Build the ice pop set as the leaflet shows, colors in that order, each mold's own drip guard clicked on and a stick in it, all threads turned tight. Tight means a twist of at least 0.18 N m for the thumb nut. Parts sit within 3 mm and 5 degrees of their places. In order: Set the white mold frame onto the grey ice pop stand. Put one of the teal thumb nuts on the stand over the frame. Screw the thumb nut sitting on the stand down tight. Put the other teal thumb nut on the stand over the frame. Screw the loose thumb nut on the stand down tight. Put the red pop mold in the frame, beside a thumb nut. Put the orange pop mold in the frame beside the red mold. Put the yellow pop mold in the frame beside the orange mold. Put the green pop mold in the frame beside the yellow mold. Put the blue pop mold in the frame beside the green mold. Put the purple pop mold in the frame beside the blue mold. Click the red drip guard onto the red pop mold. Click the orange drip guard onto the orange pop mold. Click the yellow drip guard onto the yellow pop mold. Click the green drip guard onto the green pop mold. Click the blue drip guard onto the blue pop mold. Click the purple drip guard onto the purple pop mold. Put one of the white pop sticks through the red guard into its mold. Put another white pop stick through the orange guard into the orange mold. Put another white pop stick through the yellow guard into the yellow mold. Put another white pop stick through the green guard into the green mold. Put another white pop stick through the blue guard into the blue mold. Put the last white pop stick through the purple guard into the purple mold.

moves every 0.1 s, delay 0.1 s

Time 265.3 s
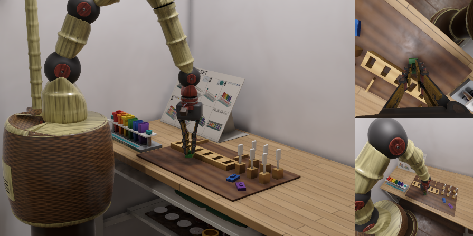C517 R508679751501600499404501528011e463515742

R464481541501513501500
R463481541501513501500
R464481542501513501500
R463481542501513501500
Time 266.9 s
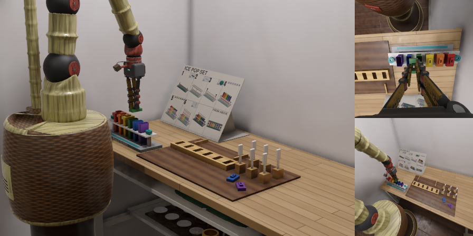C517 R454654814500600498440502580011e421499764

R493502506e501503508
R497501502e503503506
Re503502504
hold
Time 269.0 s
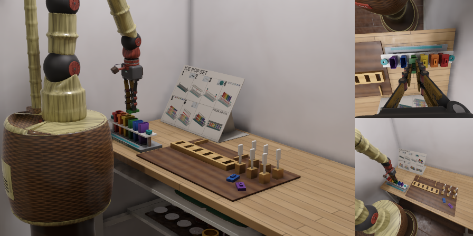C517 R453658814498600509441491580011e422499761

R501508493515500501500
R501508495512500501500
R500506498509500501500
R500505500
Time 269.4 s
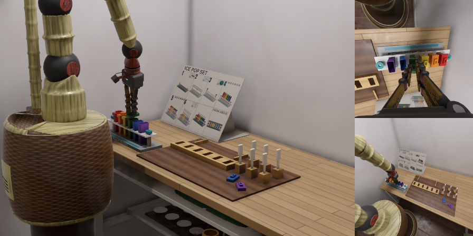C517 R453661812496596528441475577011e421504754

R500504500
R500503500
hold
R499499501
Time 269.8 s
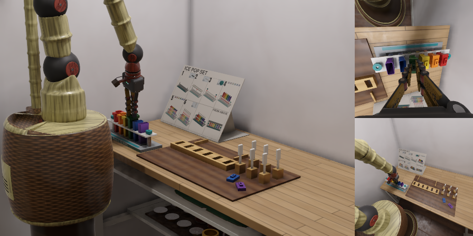C517 R453664813495595530441473576011e422506754

R499498502
R499499503498500500500
R500499503495500499500
R499500504490500498500
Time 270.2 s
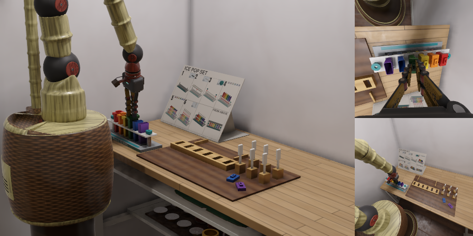C517 R453663814495596528441474577011e423505758

R498500505486500498500
R498502505484500498500e507499534
R499503504484500498500e502506527
R500501500488500498500
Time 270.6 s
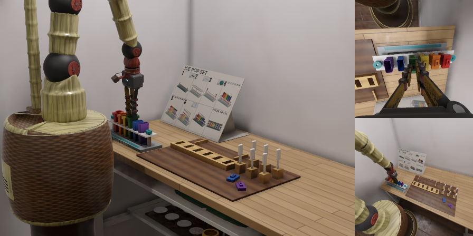C517 R453665817498600509441491580011e426503770

R500500497493500498500
hold
R500499498499500499500
hold
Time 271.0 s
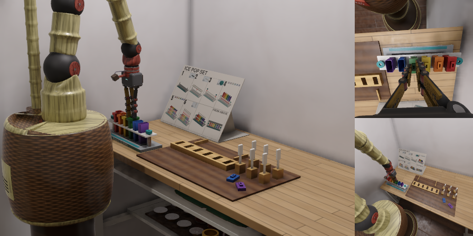C517 R453665816500600500441500580011e426504773

hold
R499499499
hold
hold
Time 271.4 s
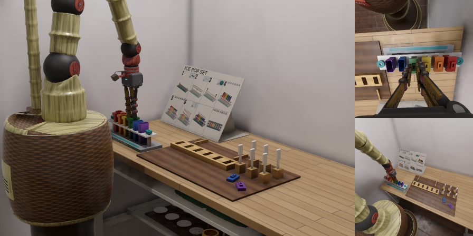C517 R453665816500600499441501580011e426504773

R498499499
hold
hold
hold
R500501498
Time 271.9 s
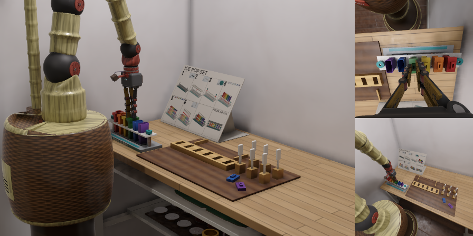C517 R452666816500600499441501580011e425504773

R499504497
R499506497
R498508497
R498508497500500501500
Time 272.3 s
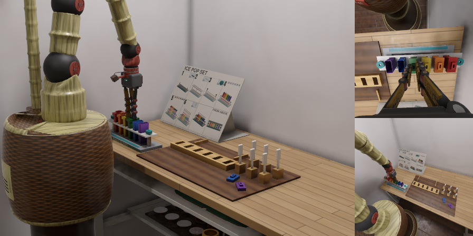C517 R453666816501600500441501580011e426505774

R498508497
hold
hold
R498506497
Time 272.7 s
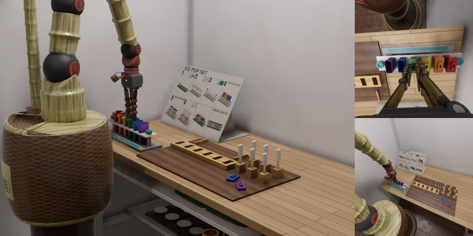C517 R453666816500600500441500580011e426505774

R498503497
R499500498
R499498498
hold
hold
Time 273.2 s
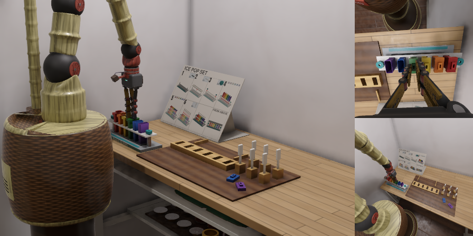C517 R453666816500600499441500580011e426505773

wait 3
R500498499
hold
hold
R500498499500500500515
hold
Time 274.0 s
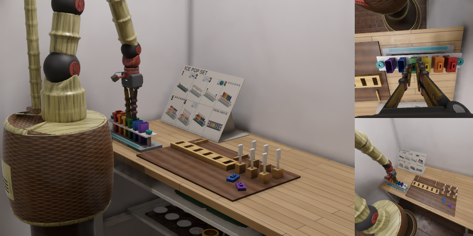C517 R453666816500600499441500580011e426505773

hold
hold
hold
hold
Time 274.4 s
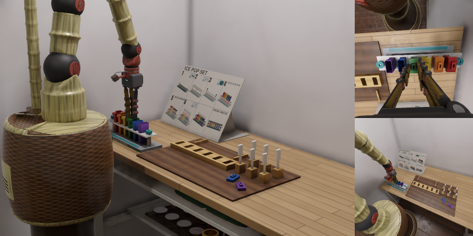C517 R453666816500600499441500580026e426505773

hold
R499495498
R499489498
R505484492
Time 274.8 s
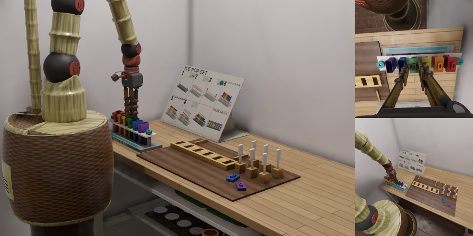C517 R453664816500600499441500580026e425504772

R513481483
R523485472500499500500
R531492464500497500500
R535500458500496500500
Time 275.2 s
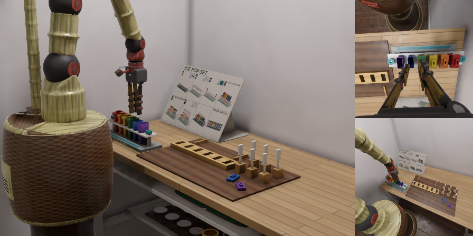C517 R461659807499600500439499579026e427500763

R537503457499496499500
R537505456499496499500
R537506456499496499500
R537507455499496499500
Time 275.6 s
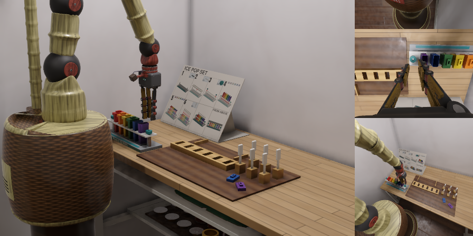C517 R476661790499600501435499576026e435501757

R538508455499496499500
R538507455499496498500
R538507455499496498500
R537507455499496499500
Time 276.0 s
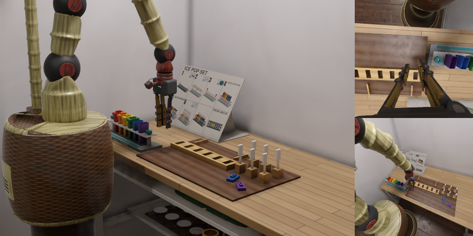C517 R491665772499600501430499572026e444504749

R537507455499496499500
R537508455499496499500
R538508455499495499500
R538507455499495499500
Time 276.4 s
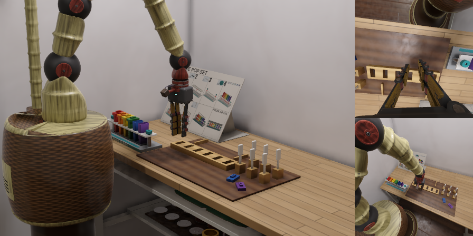C517 R506668754499600501426498568026e455508741

R538507456498496499500
R537507456498496499500
R537507456499496499500
R538507456499496499500
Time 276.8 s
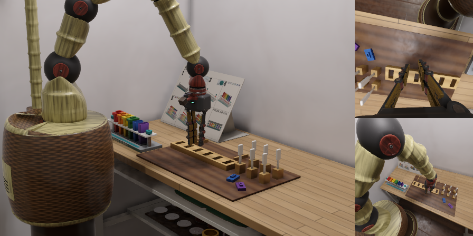C517 R521671737499600501422499563026e465514732

R538507456499496499500
R537507457499496499500
R535508458499496499500
R532508462499497499500
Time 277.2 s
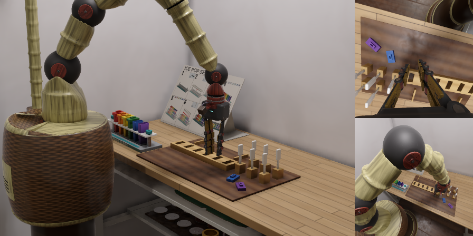C517 R537675719499600501419498559026e474521723

R529508466499497499500
R524508473
R518509479
R511508486
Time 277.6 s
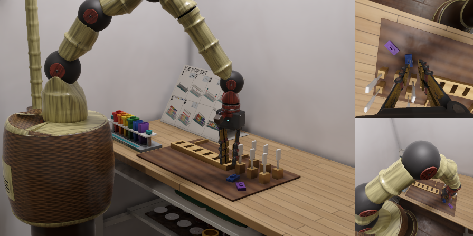C517 R547679707499600501418499557026e480528716

R506505493
R502503498
hold
R499499500
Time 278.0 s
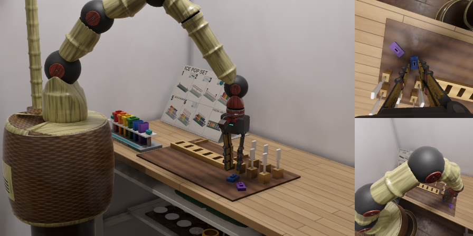C517 R549681705499600500418499557026e482531715

hold
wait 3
R498498502
hold
hold
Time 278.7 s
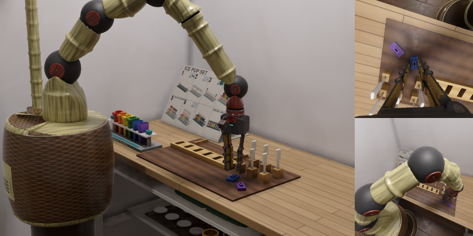C517 R549681705500600500418499557026e482531715

hold
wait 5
R498502501500500500497
R498507501
R498513501
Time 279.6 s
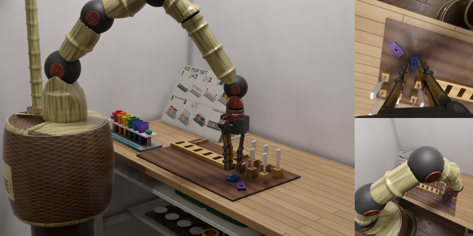C517 R549682705499600500418499557026e483532715

R499515501
R499513501
R499507501
R498502501
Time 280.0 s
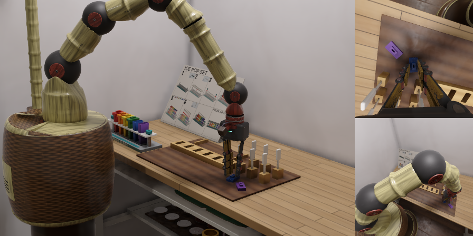C517 R549688706499600500418499557023e485535715

hold
hold
R499498500500500499483
hold
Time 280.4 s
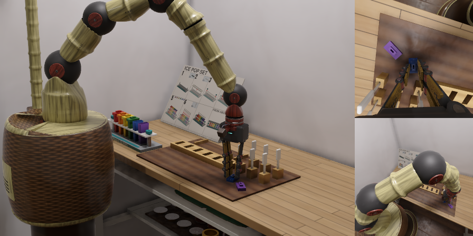C517 R548689706499600500418499557023e485535715

hold
hold
hold
hold
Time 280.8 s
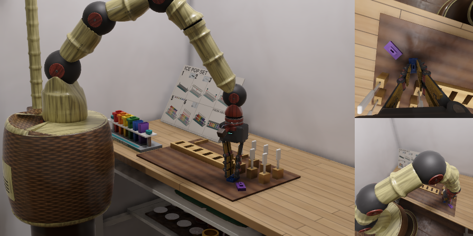C517 R548689706500600500418500557012e485535715

hold
hold
hold
R498494501
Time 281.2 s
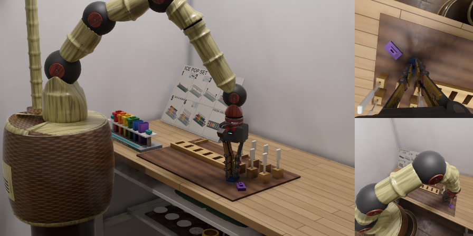C517 R548689706500600500418500557011e485535715

R497488503
R490483511
R481481521500501500500
R472482531500502500500
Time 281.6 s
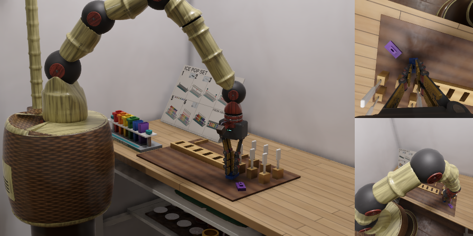C517 R546684708500600500418500557011e481530718

R468482536500503501500
R464484539500504501500
R463485541500504501500
R462486542501504501500
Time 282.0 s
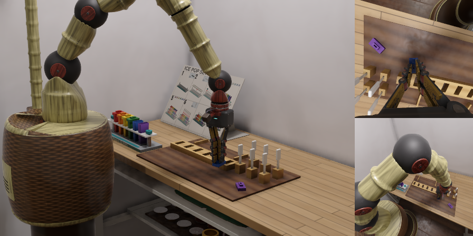C517 R533678723501600499420501561011e472521727

R461486543501504501500
R461485543501505500500
R461485543500505500500
R461485543501504501500
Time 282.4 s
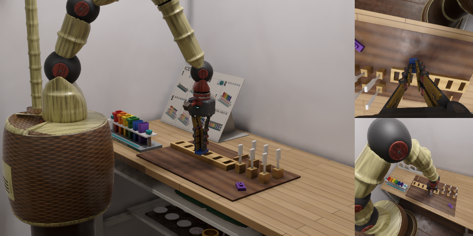C517 R518672740501600499424501565011e461513736

R461486544501504501500
R462485543501505501500
R461486543501505501500
R462485543501504501500
